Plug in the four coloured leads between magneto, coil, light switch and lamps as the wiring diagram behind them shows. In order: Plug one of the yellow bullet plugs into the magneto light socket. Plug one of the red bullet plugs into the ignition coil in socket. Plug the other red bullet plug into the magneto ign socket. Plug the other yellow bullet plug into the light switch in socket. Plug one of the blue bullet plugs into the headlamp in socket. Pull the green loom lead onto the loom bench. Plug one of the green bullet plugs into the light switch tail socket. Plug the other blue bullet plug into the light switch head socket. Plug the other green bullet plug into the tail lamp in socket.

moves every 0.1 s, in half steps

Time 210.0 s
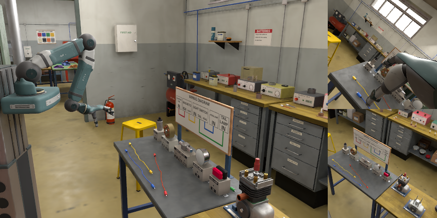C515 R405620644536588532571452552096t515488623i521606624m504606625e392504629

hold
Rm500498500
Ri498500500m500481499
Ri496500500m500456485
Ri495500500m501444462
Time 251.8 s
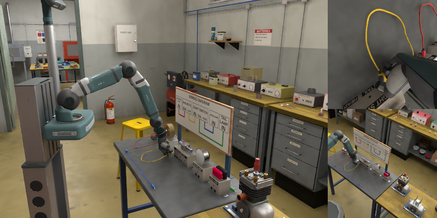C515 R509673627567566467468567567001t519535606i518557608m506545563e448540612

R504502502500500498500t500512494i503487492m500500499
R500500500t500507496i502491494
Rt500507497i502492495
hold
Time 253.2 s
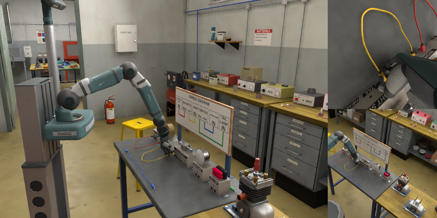C515 R510674627560570462469564570002t518535606i519557608m506545563e449541612

R510500505
R512500505
R510500505
R508500503
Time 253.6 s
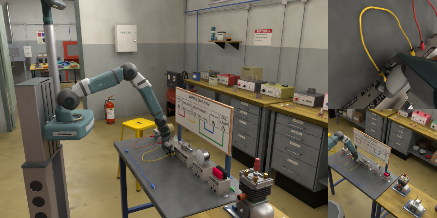C515 R512674628560570462469564570002t518535606i519557608m506545563e449542612

R508498503i501491494
R508498503t500510495i501489493
R508498503t500512494i502487491
R510498503t501514493i503485490
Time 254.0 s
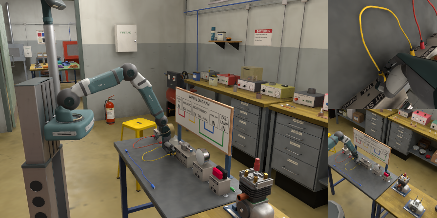C515 R513674628560570462469564570002t518535606i519557607m506545563e449543612

R510498503t501516492i504484489
R510498503t501517491i503482488
R514496505
R516496505
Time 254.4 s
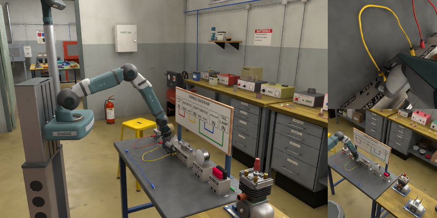C515 R514674629560571462468564570002t519535606i519557607m506545563e449543612

R516496503
R518494506
hold
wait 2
R510494503t500509496i502490494
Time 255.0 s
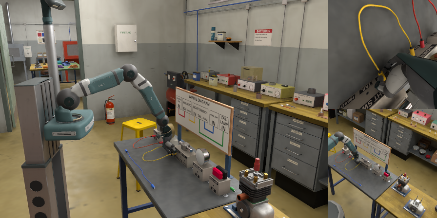C515 R514674629560571462468564570001t520535606i519557607m506545563e450544612

R504494500t499500500i500499500
R502496498t500497500i500502500
R496494498t500495502i499504500
R486480499500500500500t498489500i498511499m500499503
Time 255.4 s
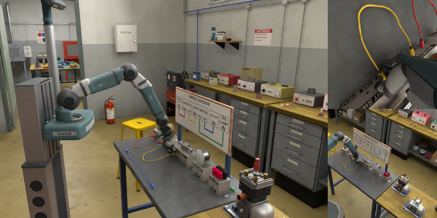C515 R514674629561570462469564570004t520533606i519559608m506545563e449543612

R472460497t498491500i498512499m500499507
R454438482504510496500t498495499i499509499m500498507
R440428458511526493500t499499500i500502500m500499507
R441448420517546492500m500500505
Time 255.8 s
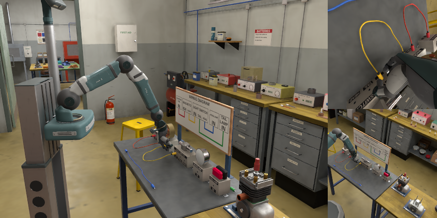C515 R506662625559570461476562574018t518524606i517571607m506543570e443530609

R452478389523562488500
R460496372525570486500m500501502
R462498368528572484500
R462498366528574482500
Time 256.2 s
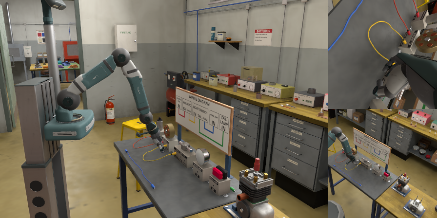C515 R496659601544574449520548586018t517524606i517570607m506544574e442522597

R464498364528574482500
R464500364528574480500
R464500366528574479500
R462504366528574479500
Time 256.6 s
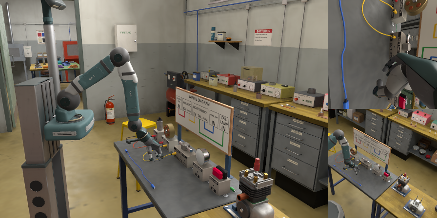C515 R487659574527580446568524570018t517524606i517570607m506544574e443521581

R466512370528572477500
R474538391524560478500
R486558418518544482500
R494558451509524489500
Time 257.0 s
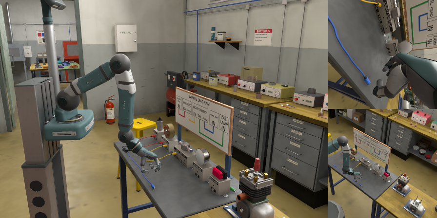C515 R482664555517586451592504540018t517524606i517570607m506544574e447530565

R500540478502510496500
R499520492
hold
R500502498
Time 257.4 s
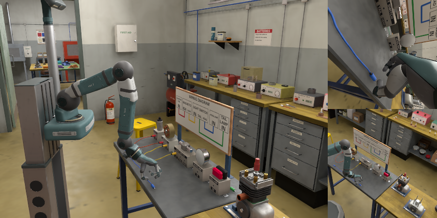C515 R481672550516586452595501532018t517524606i517570607m506544574e449536562

hold
hold
hold
R502518498t500502500i500499500
R504538496t500508498i501493498m500500498
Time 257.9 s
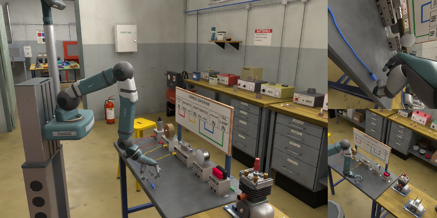C515 R482673550516586452595501533017t517524606i517570607m506544574e450537562

R505542494t500502500i500498500m500499500
R505534494t500508497i501492497m500499499
R503524494500502498500t500500501i500500501m500500502
R500516496t500502499i500496499m499500500
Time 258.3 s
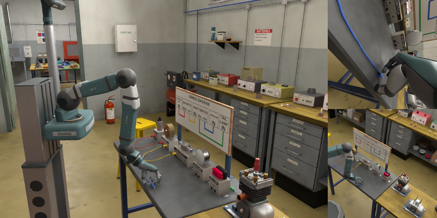C515 R482680549516586452595501532007t517531605i518563606m507543573e453544560

R500508498t500497502i499502502m500500501
Rt500498501
hold
hold
R502502500t500505500i500495500
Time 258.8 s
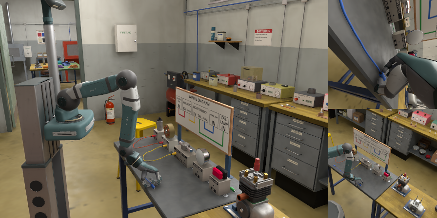C515 R482681549516586452595500531010t517529606i518565608m507543574e453546560

hold
hold
Ri500495500
R498502500
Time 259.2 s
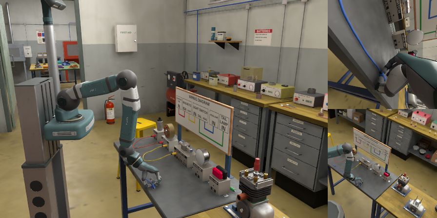C515 R483681549516586452595500532003t517534606i518560608m507543574e453546560

Rt500498500i500500501
R498500500t501504497i501494497m500500499
R498486500t502512493i503488493m500500497
R500468500498498502500t502518490i503484489
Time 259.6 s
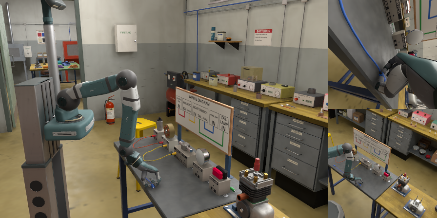C515 R483680549516586452595500532002t518534605i519558607m507543573e453545560

R508446503489486507500t501513493i502488492m500500497
R517436508479472514500t501510496i500489494m500500497
R537446515470456519500t500507497i499491495m500500497
R552466523464446523500m500500497
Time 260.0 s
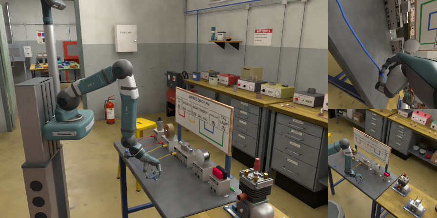C515 R485670550517582446589510544001t518535606i521558608m507543569e448532564

R564486528462440523500i499491495m500500497
R568498528462438523500t502510495i502490494m500500497
R570504529462436523500t502512494i503488493m500500497
R570504529462436521500t502514493i503486492
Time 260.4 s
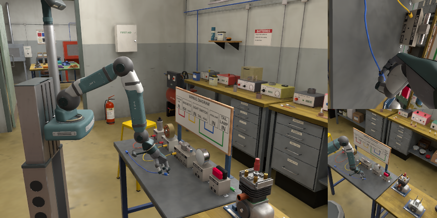C515 R500667555533568435555542572001t518535606i521558608m507543565e449531571

R570504529464436519500t502515492i501485490m500501498
R570504529464436519500t502517491i498484489
R570504529466434519500t503518489i503482487
R572506527466434519500m500501499
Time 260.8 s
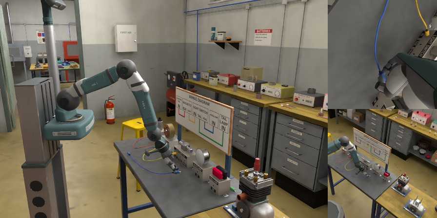C515 R516668560554557439513566574002t518534607i519558608m507544563e452535575

R570512527468434517500
R568518524470438515500
R558520521479454510500
R548520521489474505500
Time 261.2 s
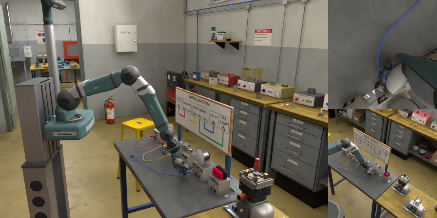C515 R529670565570554453480578559002t519534607i518558608m507545563e455544578

R533516515496490502500
R521512510500496500500t501515491i503486490
R510506505t500511494i502489493m500501499
R504502502500500500500t500508496i502492495
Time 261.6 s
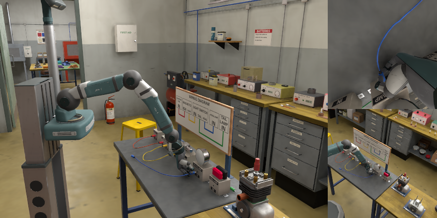C515 R535674568573553457474580555002t519534607i519558608m507545563e457548579

Rm500500499
Rm500499500
hold
hold
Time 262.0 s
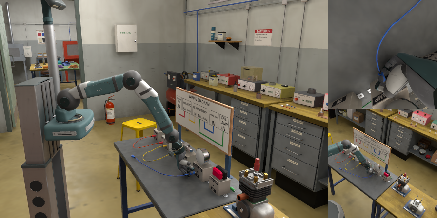C515 R535674568573553457474580555002t519534606i520558608m507545562e457549579

R504498502498496502500
R510498505498492504500
R514500505498492504500
R514500505
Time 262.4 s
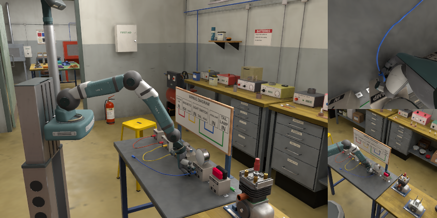C515 R537673569573554459470580552002t519534606i520558608m507545562e457549580

R510500505
R510500505
Rt500509495i501491494
R508500503t500511494i501489493m500500501
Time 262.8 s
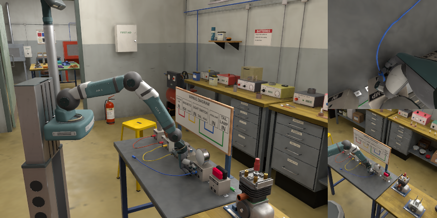C515 R538673570574554459470580552002t520534606i520558608m507545562e458550580

R508500501t499513493i501487492
R508500501t500515492i502486491
R510498503t500517491i502484490
R510500503t501519489i502483488
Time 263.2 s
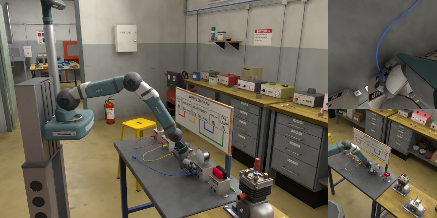C515 R539673570573554460470580552002t519534606i520557607m507545563e458551580

R512498503
R514498501
R514498501
R514496501
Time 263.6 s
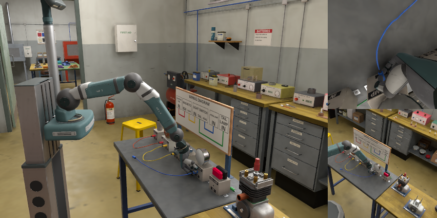C515 R540674571573555460469579552002t520534606i518557607m507545563e458552580

R514496503
hold
hold
R508496499500502498500t499514492i503487492
R504496498t499505498i501495498
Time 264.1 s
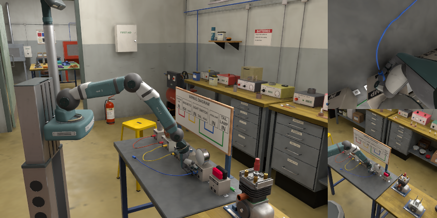C515 R541674571573555460469579552002t521535606i518557607m507545563e458552580

R500496496t500499500i500501500
R496494496t500496501i500503500
R484482497t500494501i499505499
R466468499502504500500t499492501i499508500m500499505
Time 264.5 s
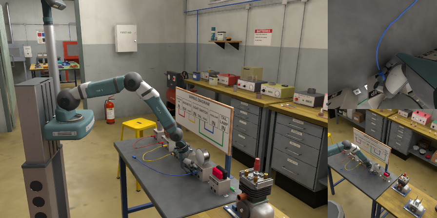C515 R539672570573554459470580553007t521531607i518561608m507545563e458550580

R443446507508518499500t498496500i499507500m500500506
R426434521516534496500t497498499m500500506
R423440555529550493500i500501500m500500506
R426454585539562492500i500499500m500499505
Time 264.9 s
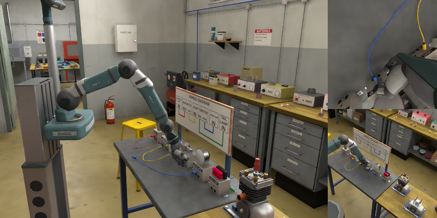C515 R526661575566557451485573566014t518527606i517568608m507544570e451533583

R434466606545566492500m500499504
R439470615549566493500
R441474617553566495500
R441474617555564497500
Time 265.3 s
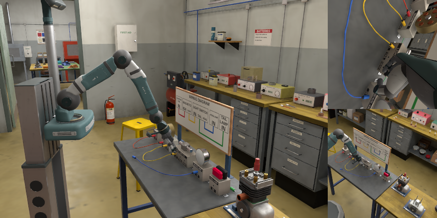C515 R512654597544572447525547585013t518527606i517567608m507543574e444523593

R441474615554562501500
R443474615556560503500
R447478614558558505500
R455482614560558508500
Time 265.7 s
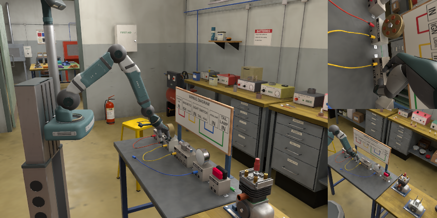C515 R501650617526588461557518580013t518527606i517567608m507543574e436517602

R484498611559558510500
R521518602555554511500
R560542588537536509500
R588558572518516504500
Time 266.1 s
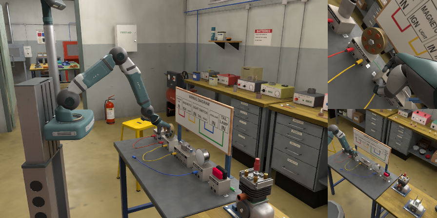C515 R500652639510599491584496555013t518527606i517567608m507543574e438523610

R597574559
R594582549
R577574537
R558558525
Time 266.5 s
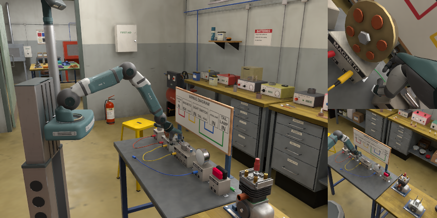C515 R519667651508600495586496552013t518527606i517567608m507543574e448544616

R539538514
R524522506
R512510503
hold
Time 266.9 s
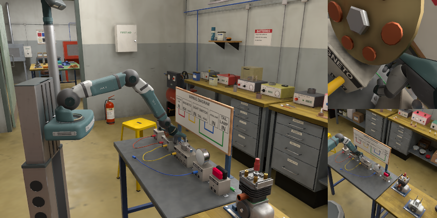C515 R526674654509599495585495552013t518527606i517567608m507543574e451552617

hold
hold
hold
R512512503500500502500t500501500i500498500
R523526508500502504500t500508498i501493497m500500498
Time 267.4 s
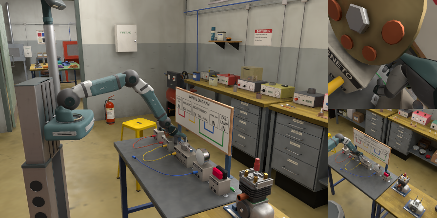C515 R527675654509599495585495552013t518527606i517567608m507543574e451553617

R527532511499502506500t500503500i500498500m499500500
R521530508t500508497i501493497m500500498
R512524505498500502500t500500501i500500501m500500502
R506518503t500502499i500496499m500501500
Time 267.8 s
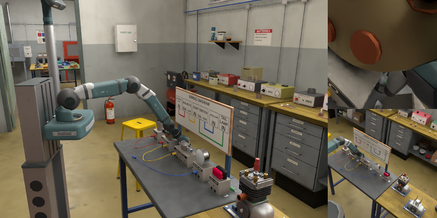C515 R531681656506600494586498551003t518534604i518561606m506543572e452562617

R504508500500500500500t500498502i500502502m500500502
R500504500t500502500i500496500m500500499
Rt500498501i500502501m500500501
hold
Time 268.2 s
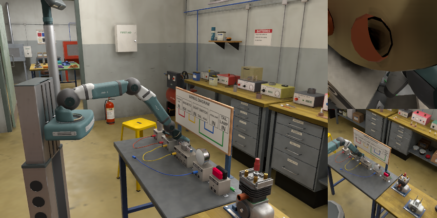C515 R531682656505600494586498551003t518534606i518560607m506543573e453564617

Rt500498501
R500500500
R500502500
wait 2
Rt500505500i500496501
hold
